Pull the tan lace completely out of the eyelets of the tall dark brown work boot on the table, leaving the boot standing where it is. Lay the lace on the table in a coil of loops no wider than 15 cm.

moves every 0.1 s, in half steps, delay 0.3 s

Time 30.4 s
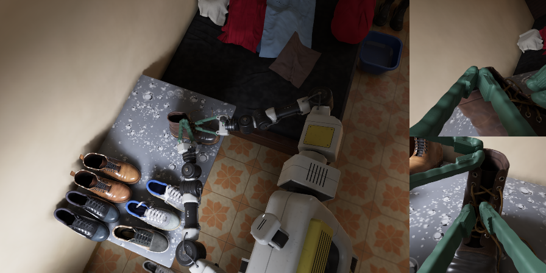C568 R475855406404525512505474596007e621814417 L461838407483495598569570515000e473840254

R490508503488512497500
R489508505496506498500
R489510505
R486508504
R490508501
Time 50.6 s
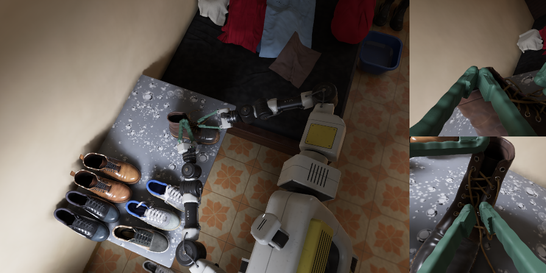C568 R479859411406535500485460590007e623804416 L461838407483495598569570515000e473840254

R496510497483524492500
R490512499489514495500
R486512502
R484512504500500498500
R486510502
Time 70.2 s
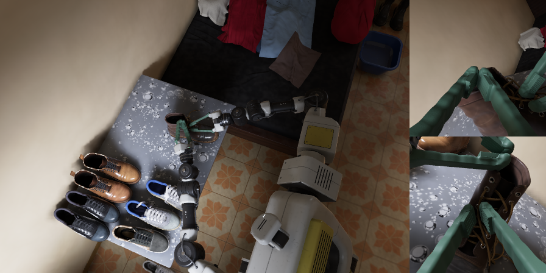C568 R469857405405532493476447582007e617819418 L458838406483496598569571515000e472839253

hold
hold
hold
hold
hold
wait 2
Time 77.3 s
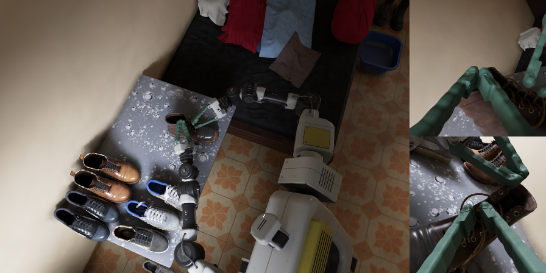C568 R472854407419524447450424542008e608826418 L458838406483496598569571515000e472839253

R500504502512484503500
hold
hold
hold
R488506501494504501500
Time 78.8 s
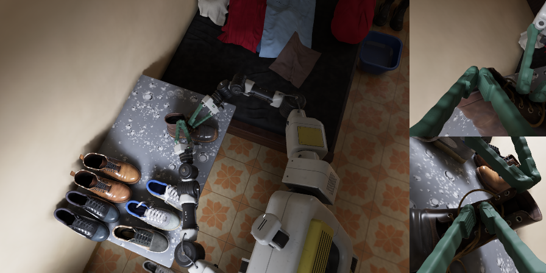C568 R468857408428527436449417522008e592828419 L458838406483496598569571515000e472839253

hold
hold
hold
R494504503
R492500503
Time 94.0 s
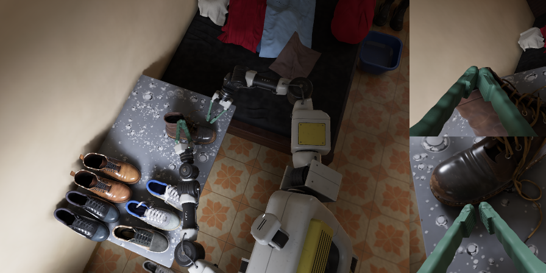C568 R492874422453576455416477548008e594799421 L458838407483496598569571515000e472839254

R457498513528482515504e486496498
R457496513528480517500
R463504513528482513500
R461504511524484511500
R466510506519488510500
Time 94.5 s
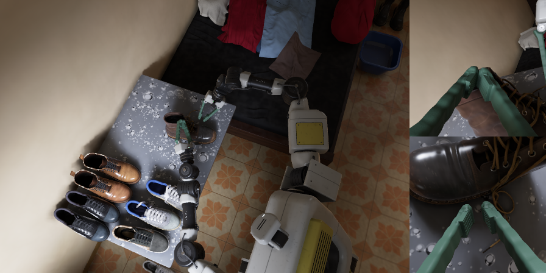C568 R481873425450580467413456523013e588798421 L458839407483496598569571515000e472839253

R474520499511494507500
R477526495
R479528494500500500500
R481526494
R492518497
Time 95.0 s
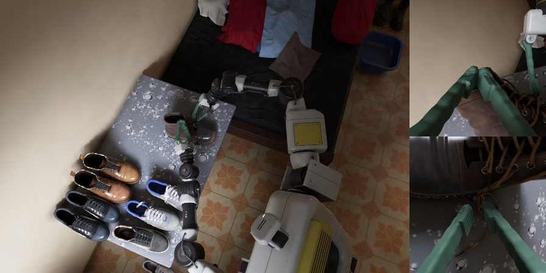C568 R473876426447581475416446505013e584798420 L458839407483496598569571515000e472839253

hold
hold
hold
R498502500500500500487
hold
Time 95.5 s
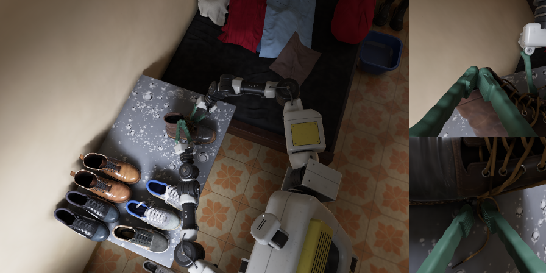C568 R470880425447581475416446505013e581800420 L458839406483496598569571515000e472839253

hold
hold
hold
hold
R511484511
R524464519
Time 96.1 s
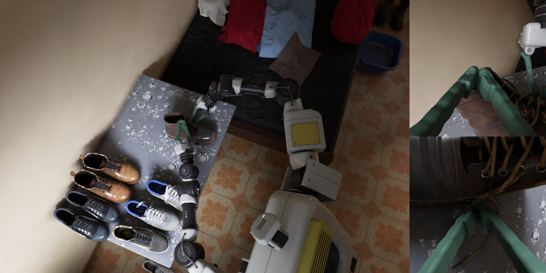C568 R470880425447581475416446505001e581800420 L458839406483496598569571515000e472839253

R533448520 L496520498
R538444514498502502500
R546434498497510506500
R554430479495516511500e599522500 L496520498
R556442451495518511500e604538495
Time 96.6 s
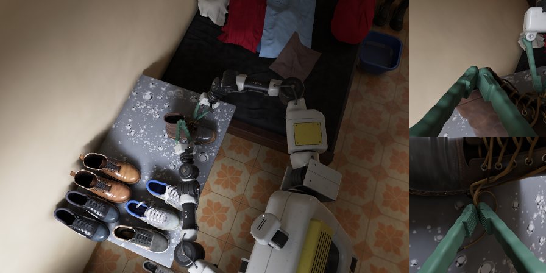C568 R474873428446581475416446505000e586798421 L458839406483496598569571515000e472839253

R554466429495518511500
R544488414495516511500
R535504409495514511500
R523524427495510507500
R514538452496504502500
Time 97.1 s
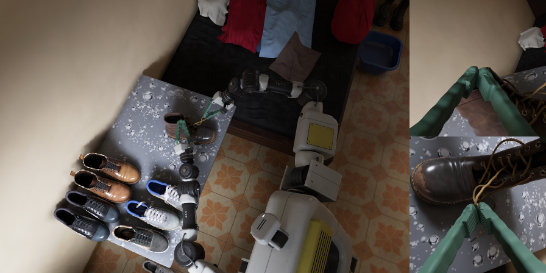C568 R489858419437575481423439518000e611804419 L458839406483496598569571515000e471840253

R509548471498500500500 L494520499
R506548483
R503532492
hold
L496520498
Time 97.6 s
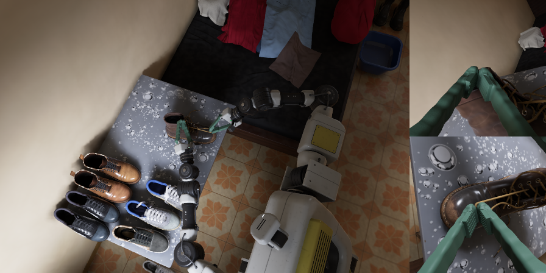C568 R495863402431571486428435526000e623809416 L458839406483496598569571515000e471840253

hold
hold
hold
R498512502
R500518500
R500514500
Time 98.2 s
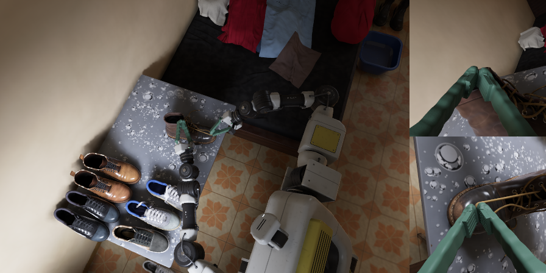C568 R495867401431571485428435526000e623810416 L458839406483496598569571515000e471840253

hold
hold
hold
R500504500500500500518
hold
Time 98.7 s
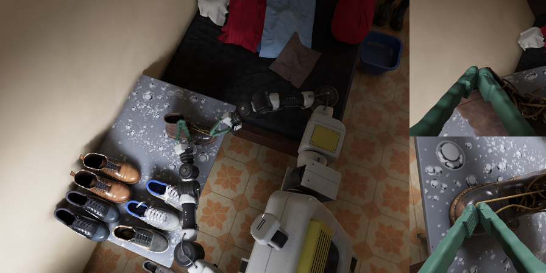C568 R495869401431571485428435526000e623810416 L458839406483496598569571515000e471840253

hold
hold
hold
hold
hold
hold
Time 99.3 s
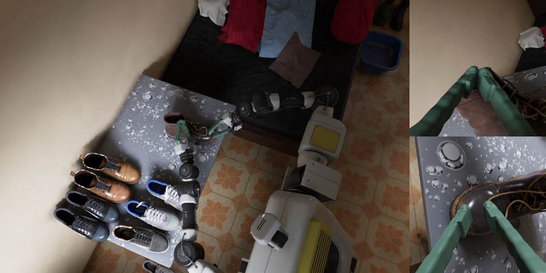C568 R495870401431571485428435526018e624810416 L458839406483496598569571515000e471840253

R509490505
R519478506498502500500
R515474506492508499500
R503480506486516500500
R489482505482522500500
R484482504480524500497 L496520498
R484482504478526501500
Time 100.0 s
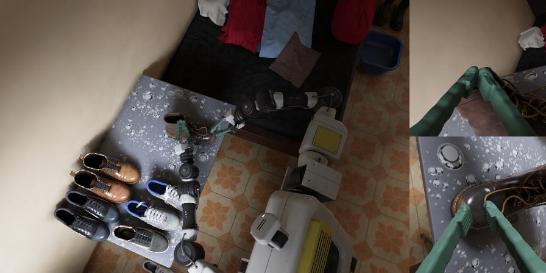C568 R498865401430570485429436531018e627811415 L458839406483496598569571515000e471840253

R484482504478526501500
R482482504478526501500
R482484504478526501500
R482486504480526500500
R483486506480528500500
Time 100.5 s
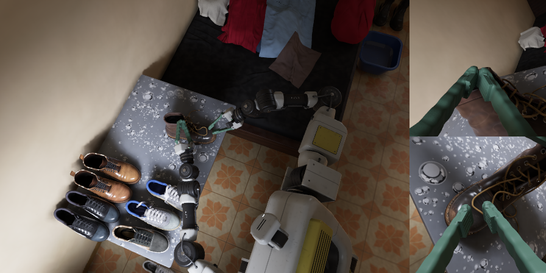C568 R495860402427567489440445558015e626810415 L458839406483496598569571515000e471840253

R482488504478528501500
R480490504478526501500
R480494504478526501500
R481496506478526501497
R480498504480526500500
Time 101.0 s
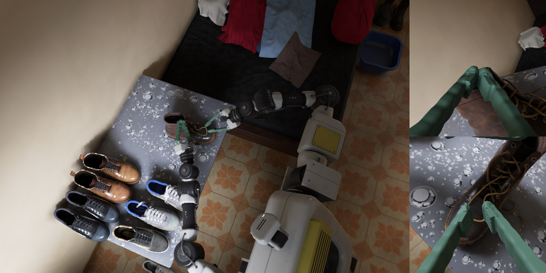C568 R490855403424565494459459581015e623809416 L458839406483496598569571515000e471840253

R478498505480526500500
R476498505478526501500
R476498505478526501500
R478500505480526500500e474488505
R478500503480526500500e474488505
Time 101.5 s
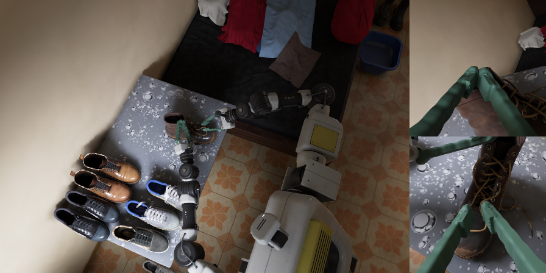C568 R485854404423564500481477595012e618808418 L458839406483496598569571515000e471840253

R478500503478528501500e473488507
R480502504480526500500e473490507
R486500504488516501500
hold
hold
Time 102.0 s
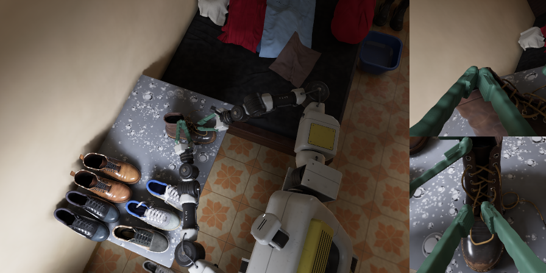C568 R479854405424564506505497600012e611805419 L458839406482496598569571515000e472839253

R494512497503508510503
R489520493506516517503
R491524491507520521503
R491522493507520523496
R491522491507520523500
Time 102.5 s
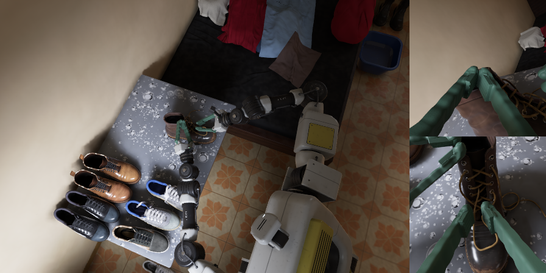C568 R478855405421561512514499599012e609805420 L458839406483496598569571515000e472839253

R491522491507520521500
R491522493504518520500
R490520499504514516500
R488516503503508510500
R487514506
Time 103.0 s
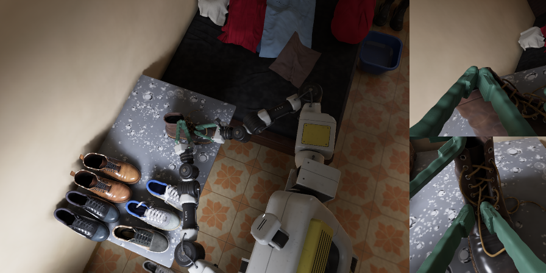C568 R475860402415543530533498594010e608809420 L458839406482496598569571515000e472839253

R485512506
R484514504
hold
hold
hold
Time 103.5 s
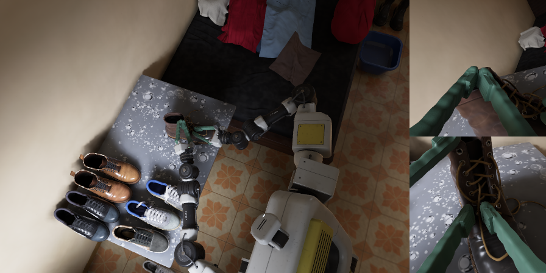C568 R472864403414537536538498593010e603813421 L458839406482496598569571515000e472839253

hold
hold
R498502502500500500490
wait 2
R498502500
hold
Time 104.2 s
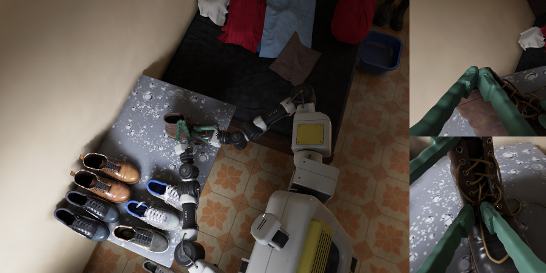C568 R472865403414537535538498593009e602814421 L458839406482496598569571515000e472839253

hold
hold
hold
R511488507
R524474513
R531470526500494498500
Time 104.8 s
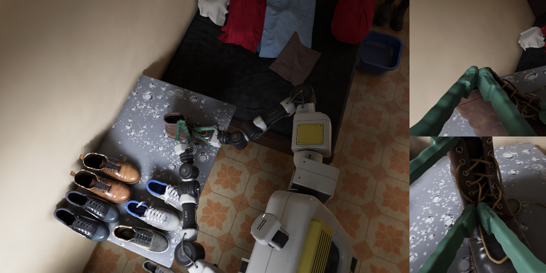C568 R472865403414537536538498593001e602814421 L458839406482496598569571515000e472839253

R529476539499488494500
R525488553497480490500
R522496564496472486500
R523502572498468484500
R521502574496470486500
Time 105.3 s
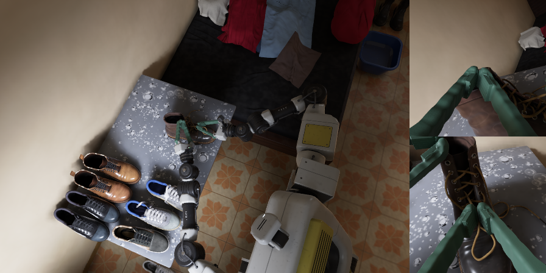C568 R478859409413539530532498595001e614811419 L458839406482496598569571515000e472839253

R515504575497476488500
R511508577499482490500 L496518498
R505508578499484492500
R503510578499486492500
R504510580499486492500
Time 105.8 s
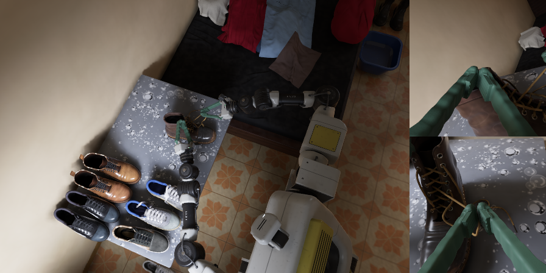C568 R483858427413550507506498600001e625810416 L458839406482496598569571515000e472839254

R504512580499486492500
R501510578499484494500
R499510577501486494500e443488515
R501510570501488492500
R501504558501490494500
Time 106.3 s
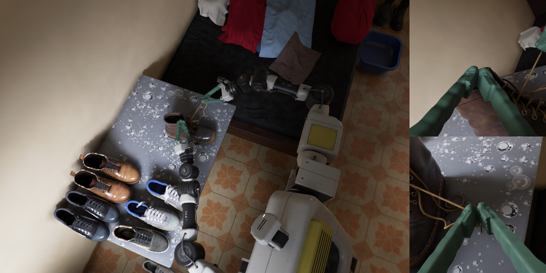C568 R484860448417555493491500600001e618809418 L458839406482496598569571515000e472839253

R500508532500494496500
R497504512
hold
hold
hold
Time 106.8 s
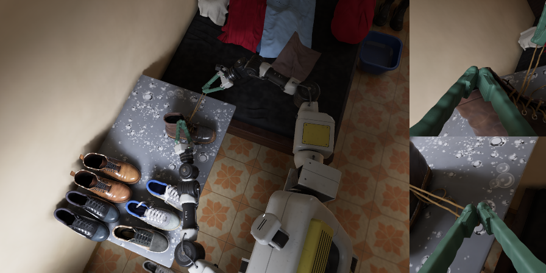C568 R485862462420558485481500598001e604807421 L458839406482496598569571515000e472839253

hold
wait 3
R500502504490510497500
R501504508477522497500
R501504510473526495500
R501504512475526495500
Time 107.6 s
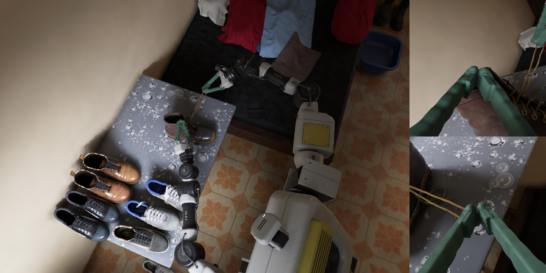C568 R485862462420559486483501599001e603807421 L458839406482496598569571515000e472839253

R501504510475526495500
R501504510473526495500
R501504512473524497500
R501504512475524497500
R501504510475526495500
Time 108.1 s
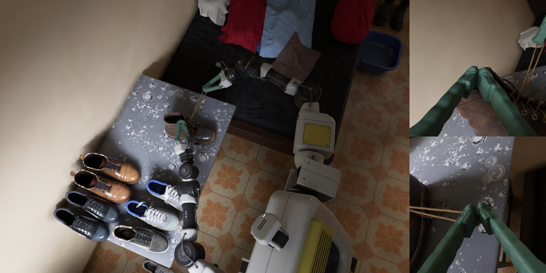C568 R485862464420559491507525597001e605807420 L458839406482496598569571515000e472839253

R501502510475526495500
R501504510473526495500
R501506510475524495500
R499504506486514498500
hold
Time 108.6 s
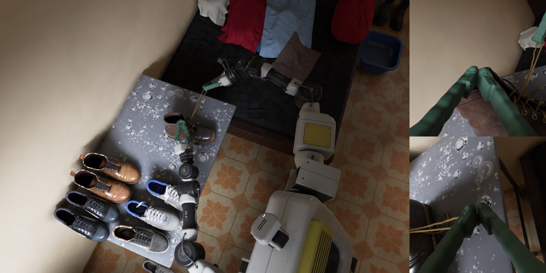C568 R486863467421561495530546584001e606808420 L458839406482496598569571515000e472839253

R500502502
hold
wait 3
R489510489506490497500
R479518476511480495500
R474522471515474492500
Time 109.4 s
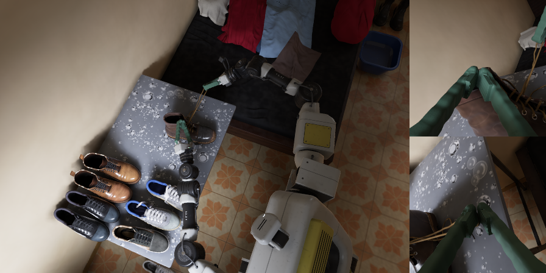C568 R486863467421561497538553576001e606808420 L458839406482496598569571515000e472839254

R474522469517474492500e466488502
R474522469517474494500
R474522471517474494500
R479526472517474492500
R483526476517474492500
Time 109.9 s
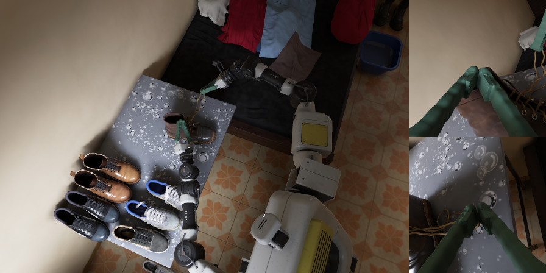C568 R482867462425566490526543587001e599807421 L458839406482496598569571515000e472839253

R485526480515474494500
R490528481515474494500
R492530483517474492500
R492528485515476492500
R497518492509484495500
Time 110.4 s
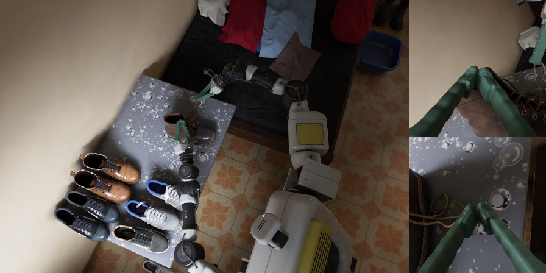C568 R477873454432572484505527596001e589805421 L458839406482496598569571515000e472839253

hold
hold
hold
hold
hold
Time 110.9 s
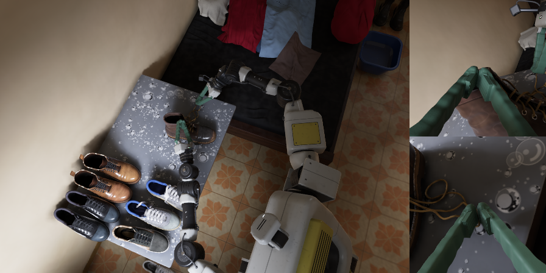C568 R476878451439577481490517598001e583804421 L458839406482496598569571515000e472839253

R498504500500500500515
hold
hold
hold
hold
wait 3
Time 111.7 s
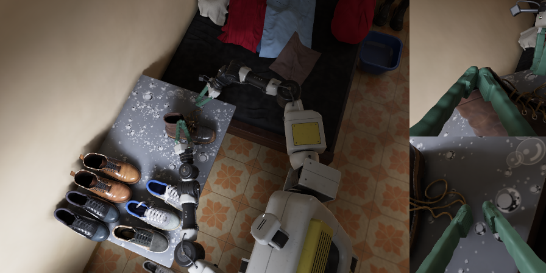C568 R476878451439577481490517598016e583805421 L458839406482496598569571515000e472839253

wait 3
R511482505
R521462508
R520458502502496504500
R515468492505488509500
R508476483510482515500
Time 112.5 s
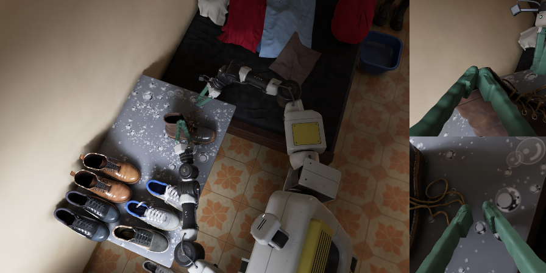C568 R477877451439577481490517598016e584804421 L458839406483496598569571515000e472839253

R503484475512476519497
R501488472515474520500
R501490472515474522500
R501488472513474523500
R501488472513474523500
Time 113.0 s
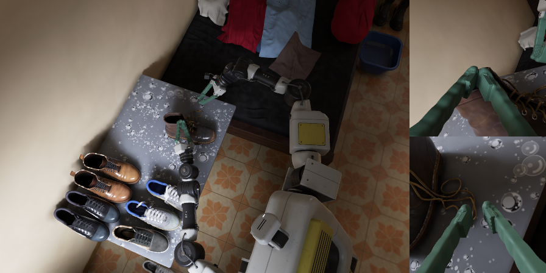C568 R480868448434572478477508597016e593803421 L458839406482496598569571515000e472839253

R500490470515474522500
R500490470515474522500
R501488472513474523500
R501488472513474521503e512496501
R501490472515474520503
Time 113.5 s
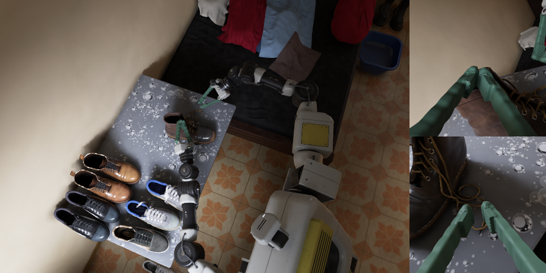C568 R481864440426561470454487588013e602806421 L458839406483496598569571515000e472839253

R500488470515474522497
R502490469515474522500
R501488472515474522500
R501488472513474521500
R500490470513474521500
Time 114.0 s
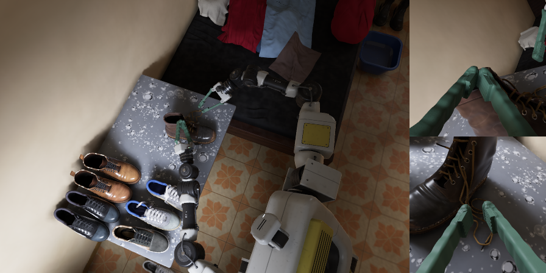C568 R481861432424550460439466572016e606807420 L458839406483496598569571515000e472839253

R500490470515474520500
R500492470515474520500
R497494472515474522503
R492498471513476521503
R481504460507484511503
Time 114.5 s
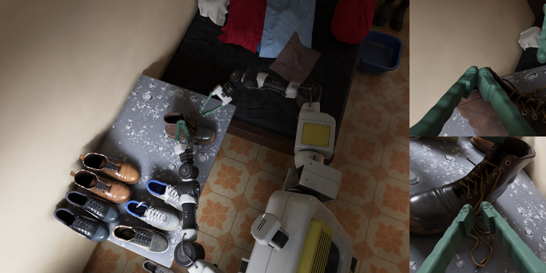C568 R482857424426542447434444550010e606807420 L458839406482496598569571515000e472839253

R469512447502494504496
R463516444
R466518452
R479512472
hold
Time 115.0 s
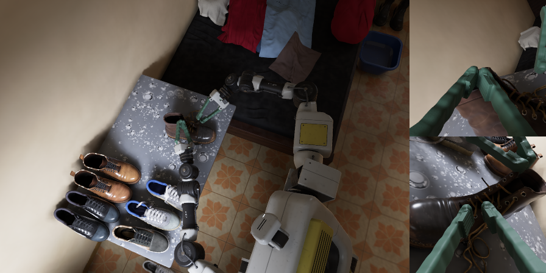C568 R479857413430537439435431532013e602808421 L458839406482496598569571515000e472839253

R498502502
hold
hold
hold
hold
R494508501503504510500 L500520498
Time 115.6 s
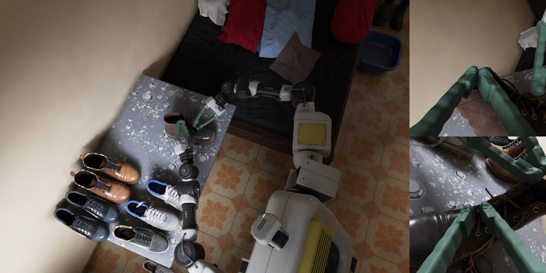C568 R474859406430537439435431533008e600809421 L458839406482496598569571515000e472839253

R490514499509506521503 L502522498
R490516497511508527503 L504524500
R492512499511508527503 L504524498
R496508500506504517497 L504524498
hold
R498502500
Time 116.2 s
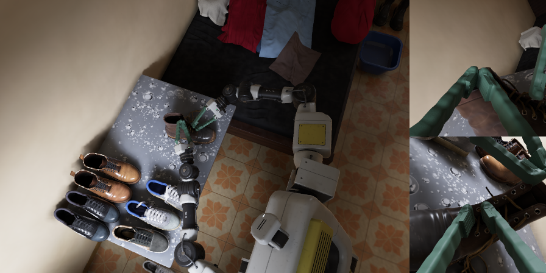C568 R472861406424531443446422531011e603812421 L458839406482496598569571515000e472839253

hold
hold
hold
R496504500
R492508501
R490510501 L502522500
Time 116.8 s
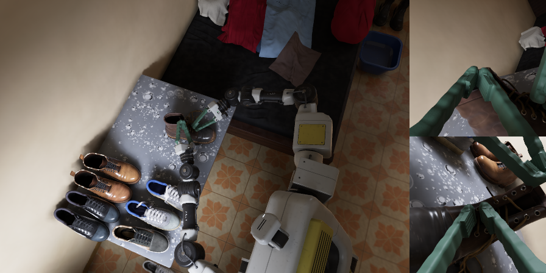C568 R472862405420526445452417530007e604813421 L458839406482496598569571516000e472840253

R492510501
R496508502
hold
hold
R494504503499500492500
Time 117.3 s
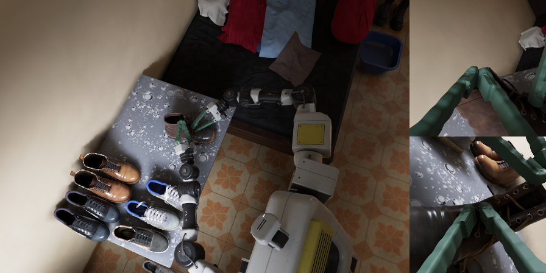C568 R471864405420526445452417530006e603814421 L458839406482496598569571515000e472840253

R494506501496498486494e486486502
R494504501497498488500
hold
hold
hold
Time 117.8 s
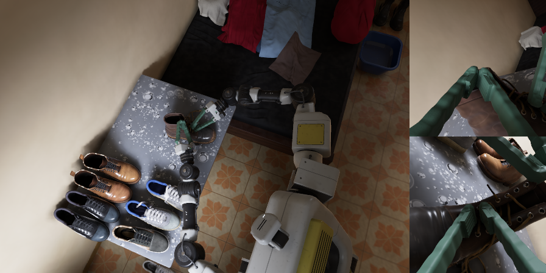C568 R470864405423530444447421530006e601812421 L458839406482496598569571515000e472840253

hold
hold
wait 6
R496504502498498498510
R496506502495496495507
hold
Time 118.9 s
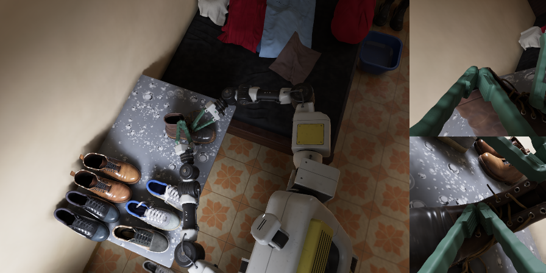C568 R470864405423531444446421530000e600812421 L458839406482496598569571515000e472840253

L502522502
R498506500
hold
hold
R498506500500500498495
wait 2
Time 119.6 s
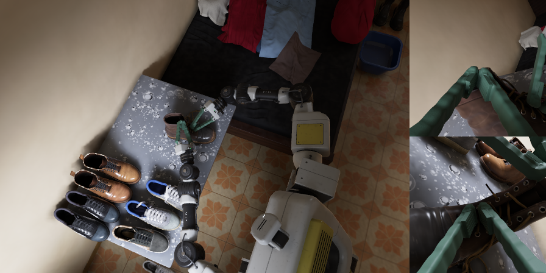C568 R470864405425531442444423531003e599812421 L458839406482496598569571515000e472840253

hold
hold
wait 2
R502500504
R507496505
R511494507
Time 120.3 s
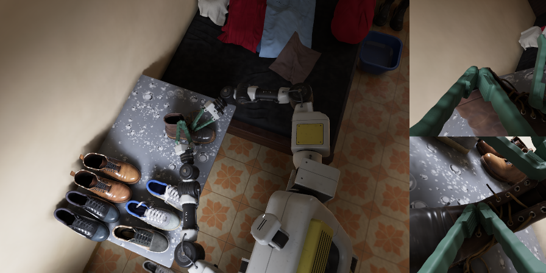C568 R470864405425532442444423531000e599812421 L458839406482496598569571515000e472840253

R511494507
R507496505
hold
hold
hold
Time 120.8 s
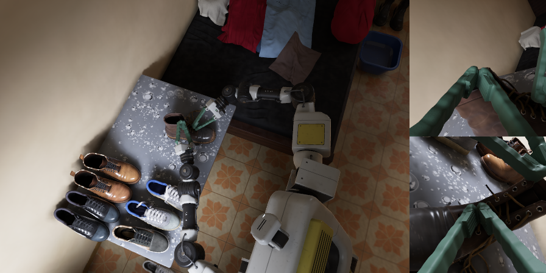C568 R472863406425532442444423531000e601811421 L458839406482496598569571515000e472840253

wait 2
R505502509
R510502517
R513506521
R511510521
R507514521
